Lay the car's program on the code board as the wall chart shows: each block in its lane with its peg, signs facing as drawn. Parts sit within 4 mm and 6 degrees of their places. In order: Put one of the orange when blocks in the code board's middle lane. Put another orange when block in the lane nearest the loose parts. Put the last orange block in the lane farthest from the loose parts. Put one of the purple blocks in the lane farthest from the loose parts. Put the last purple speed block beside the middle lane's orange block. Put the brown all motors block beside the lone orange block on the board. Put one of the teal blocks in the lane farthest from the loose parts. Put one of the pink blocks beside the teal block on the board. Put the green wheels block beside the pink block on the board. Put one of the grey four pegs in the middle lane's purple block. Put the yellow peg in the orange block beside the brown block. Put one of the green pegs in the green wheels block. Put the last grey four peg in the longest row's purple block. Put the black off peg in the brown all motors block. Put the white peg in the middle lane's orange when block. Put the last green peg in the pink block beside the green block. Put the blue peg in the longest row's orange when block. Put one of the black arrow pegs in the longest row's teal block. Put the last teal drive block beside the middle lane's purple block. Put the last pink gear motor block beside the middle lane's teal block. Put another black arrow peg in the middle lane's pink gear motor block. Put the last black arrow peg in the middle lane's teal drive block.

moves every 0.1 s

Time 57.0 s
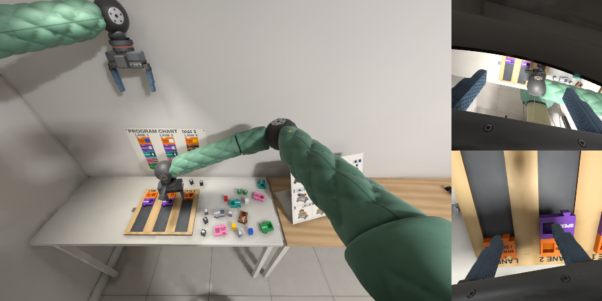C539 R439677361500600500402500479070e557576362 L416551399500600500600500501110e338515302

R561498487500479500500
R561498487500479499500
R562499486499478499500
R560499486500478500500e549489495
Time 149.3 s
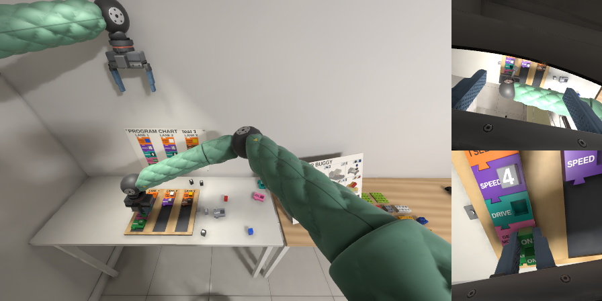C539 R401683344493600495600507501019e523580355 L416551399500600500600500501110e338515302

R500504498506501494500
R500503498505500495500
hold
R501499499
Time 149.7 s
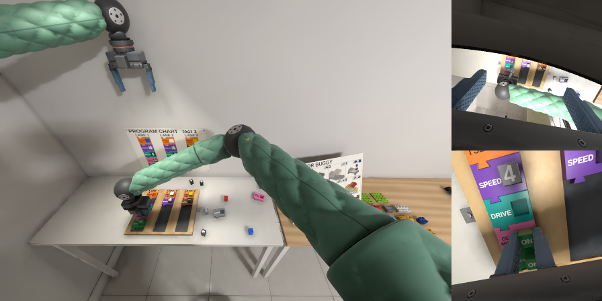C539 R401685344500600502600500500019e517578354 L416551400500600500600500501110e339515302

hold
hold
R501499499500500500511
hold
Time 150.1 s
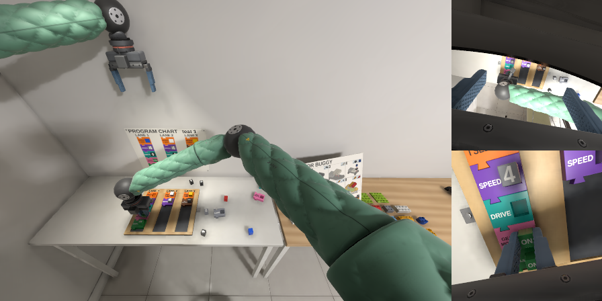C539 R401685344499600502600501500019e517578353 L416551400500600500600500501110e338515302

hold
hold
hold
R501494499
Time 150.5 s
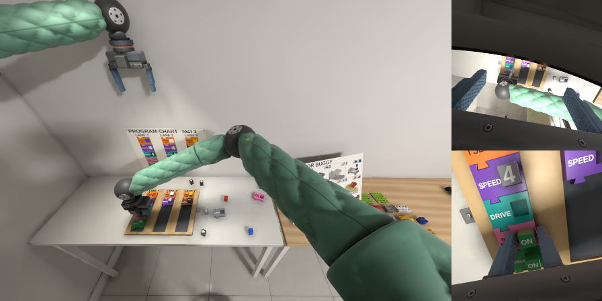C539 R401685344499600502600501500030e517578353 L416551400500600500600500501110e338515302

R501490499
R504486499
R508484498
R519486496
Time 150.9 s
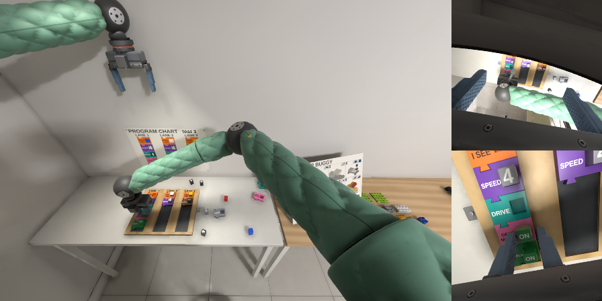C539 R403680344499600502600501500030e519575355 L416551399500600500600500501110e338515302

R531490494500499500500
R547493493500498500500
R558496491500497500500
R562498490
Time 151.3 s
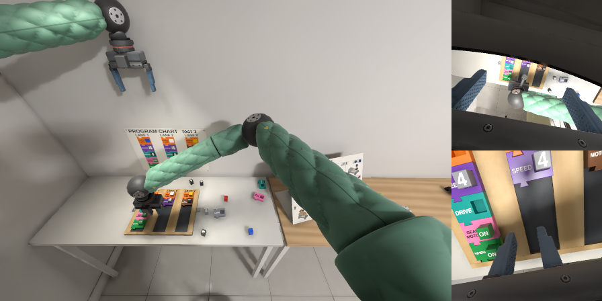C539 R421677341499600502600501503030e535569360 L416551400500600500600500501110e338515302

R563498490499498499500
R562499490499497499500e548492507
R564500490e549491505
R564499490499498499500
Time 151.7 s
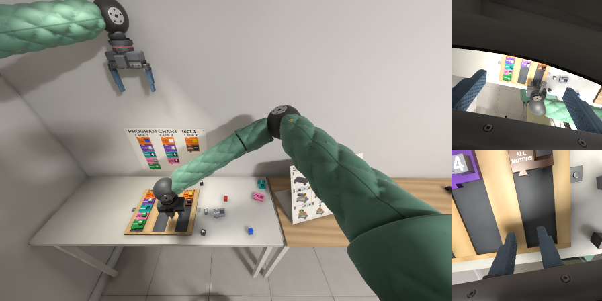C539 R447677337499600502600501506030e556564364 L416551399500600500600500501110e337515302

R564499490499497499500
R563499490
R563499490500498500500
R563499490499497500500e552492493
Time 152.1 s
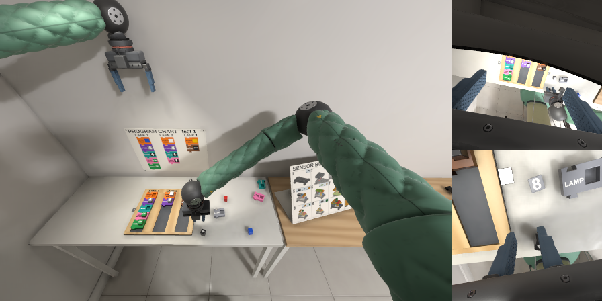C539 R474677333499600502600501510030e580561363 L415551399500600500600500501110e337515302

R563500490e552489491
R563499490500498499500e553490489
R562499490500497499500e554493486
R563500490e556491482
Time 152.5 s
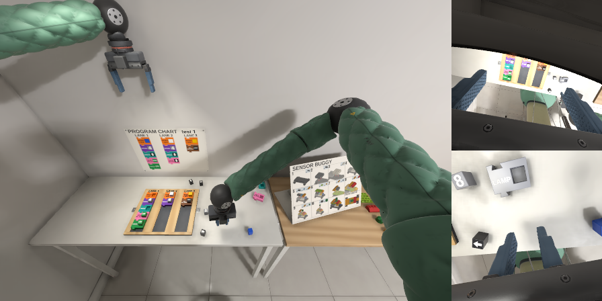C539 R501678330499600501599500514030e605556358 L415551399500600500600500501110e337515302

R562499491499498500500e558494477
R556501491499498499500e565514470 Le504504506
R549502492500498499500e568531464
R535502494e549525471
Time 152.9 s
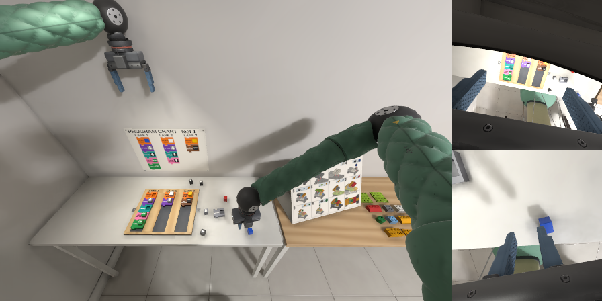C539 R525678327500600500599500517030e633560345 L415551400500600500600500501110e336515302

R523502496500499500500e530518479
R510501497e513510490
hold
hold
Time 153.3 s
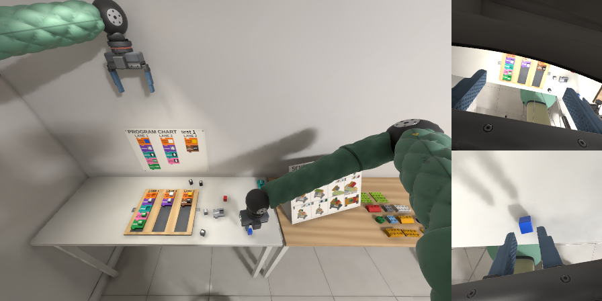C539 R530679326500600500598500518030e641565340 L414551400500600500600500501110e336515302

hold
R501508500
R501517500
R501518499
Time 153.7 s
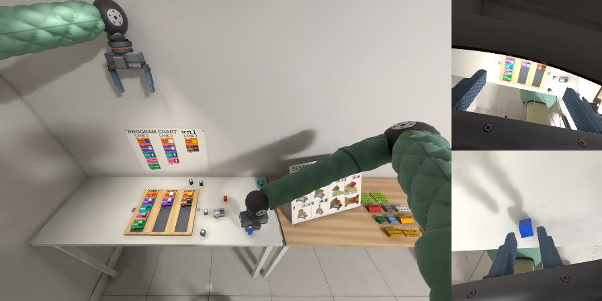C539 R531683326500600500598500518030e640568340 L414551400500600500600500501110e336515302

R500514499
R500510499
R500506499
R501502499
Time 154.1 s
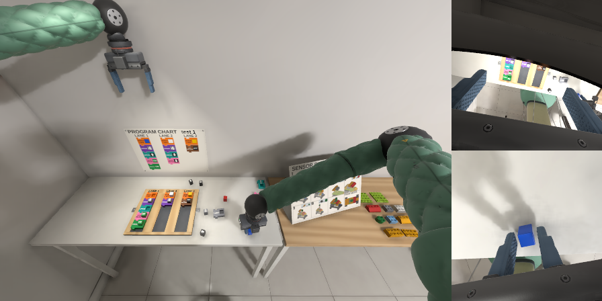C539 R530688326500600500598500518030e639571340 L414551400500600500600500501110e336515302

hold
hold
hold
R501499499500500500470
hold
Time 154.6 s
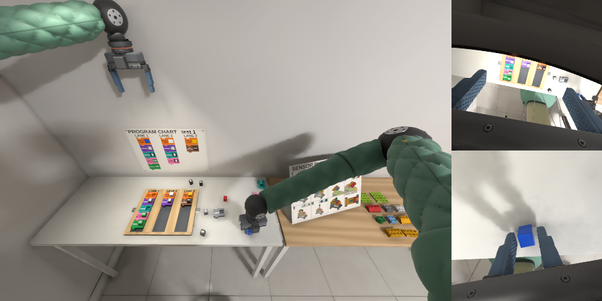C539 R531688326500600500598500518030e639572340 L414551400500600500600500501110e336515302

hold
hold
hold
hold
R501495499
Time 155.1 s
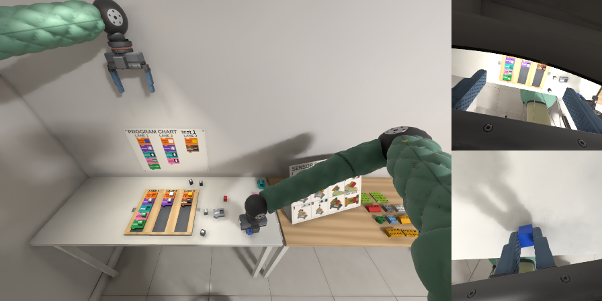C539 R531688326500600500598500518019e639572340 L414551400500600500600500501110e336515302

R501488499
R499480500
R496474500e496482504
R488475503
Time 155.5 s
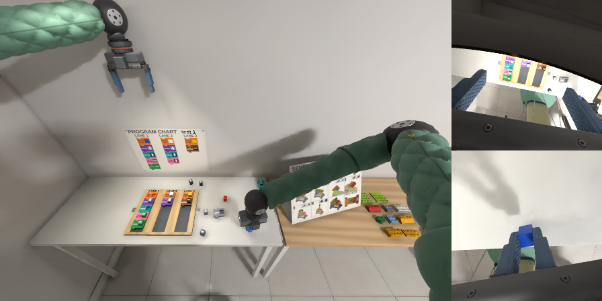C539 R529679326500600500598500518019e640566340 L414551400500600500600500501110e336515302

R477479508499501500500
R462486513499502500500
R449492519499502501500
R440496522499502502500e446505528
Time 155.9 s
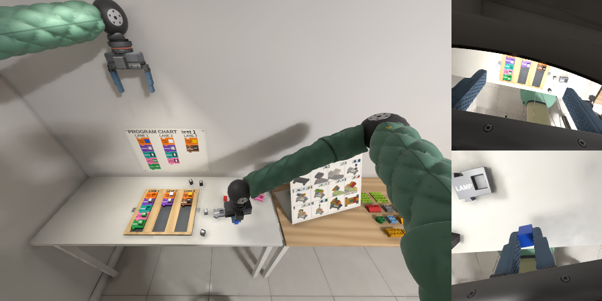C539 R511674333499600498599501515019e626565349 L414551400500600500600500501110e336515302

R438498522499502502500
R438498521499502502500
R438498521499503502500
R439498522499503502500
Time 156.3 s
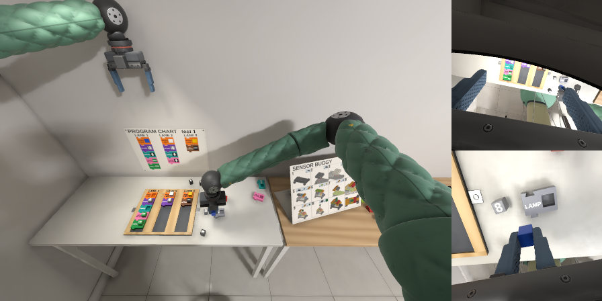C539 R484674343497600496599503511019e603568358 L415551399500600500600500501110e337515301

R440498522499502502500e446512512
R440499522499502502500e445511510
R438498522499502502500e443511508
R438499522499503502500
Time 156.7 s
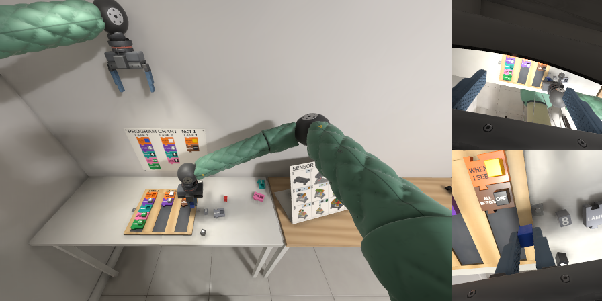C539 R457674353495600494600505508019e580571362 L415551399500600500600500501110e337515302

R438498523499503502500
R440499522499502502500
R441498522500502502500
R439499522500503502500
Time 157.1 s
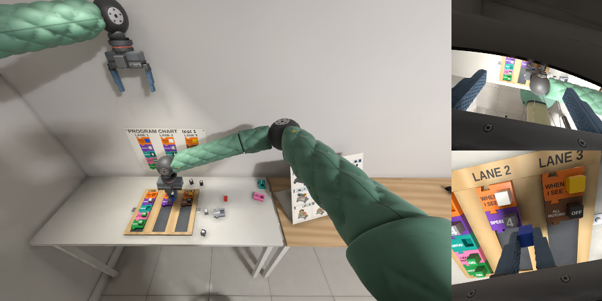C539 R430674362493599492600507504019e557576362 L415551399500600500600500501110e337515302

R438500522500502502500
R443502521500502502500
R448503519500502502500
R461506515500502501500
